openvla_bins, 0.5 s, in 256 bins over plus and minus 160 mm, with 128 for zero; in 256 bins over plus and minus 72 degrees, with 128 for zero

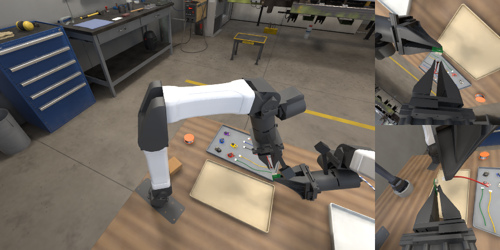R 269 157 521, -93 22 29, 8 -66 75, 7. L 250 122 526, 37 66 66, -93 22 30, 11. Camera 649, 0 -72 -70

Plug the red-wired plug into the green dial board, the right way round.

128 125 129 127 128 130 0 130 129 125 126 129 127 2
